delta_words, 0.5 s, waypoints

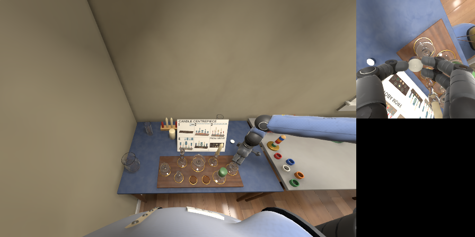R 423 821 373, 0 100 0, -63 0 -78, 27, tips 0 -27 159, 15 21 160, -15 24 160. Base. Camera 984, 0 74 68, 100 1 0

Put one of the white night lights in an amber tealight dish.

R left 153 up 34 near 69 ccw 2 close 14t500506497i500497499m500494497 B500500500
